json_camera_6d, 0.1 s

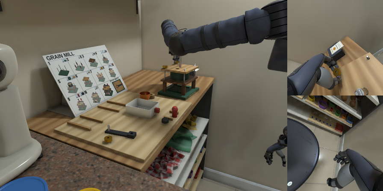R 791 405 1224, 25 97 6, -60 11 79, 60, tips 15 9 125, 21 84 126, 4 85 125, -12 85 122, -28 87 109. L 192 -207 1222, 1 94 34, -48 30 -82, 24, tips 17 -28 124, 24 -68 125, 5 -66 124, -9 -40 59, -22 -40 53. Camera 1308, -1 -94 -35
{"right": {"position": [0.791, 0.405, 1.224], "rotation": [-0.759, 0.238, -0.607, -0.600, 0.109, 0.793], "gripper": 0.060, "thumb": [0.015, 0.009, 0.125], "index": [0.021, 0.084, 0.126], "middle": [0.004, 0.085, 0.125], "ring": [-0.012, 0.085, 0.122], "little": [-0.028, 0.087, 0.109]}, "left": {"position": [0.192, -0.207, 1.222], "rotation": [0.879, 0.155, -0.451, -0.477, 0.305, -0.825], "gripper": 0.024, "thumb": [0.017, -0.028, 0.124], "index": [0.024, -0.068, 0.125], "middle": [0.005, -0.066, 0.124], "ring": [-0.009, -0.040, 0.059], "little": [-0.022, -0.040, 0.053]}}

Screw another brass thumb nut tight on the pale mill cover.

{"right": {"position": [0.791, 0.405, 1.224], "rotation": [-0.759, 0.237, -0.607, -0.600, 0.109, 0.793], "gripper": 0.060, "thumb": [0.015, 0.009, 0.125], "index": [0.021, 0.084, 0.126], "middle": [0.004, 0.084, 0.125], "ring": [-0.012, 0.085, 0.122], "little": [-0.027, 0.087, 0.109]}, "left": {"position": [0.193, -0.208, 1.223], "rotation": [0.997, 0.017, -0.081, -0.082, 0.344, -0.935], "gripper": 0.023, "thumb": [0.017, -0.029, 0.124], "index": [0.024, -0.066, 0.125], "middle": [0.005, -0.065, 0.124], "ring": [-0.009, -0.040, 0.059], "little": [-0.021, -0.040, 0.053]}}
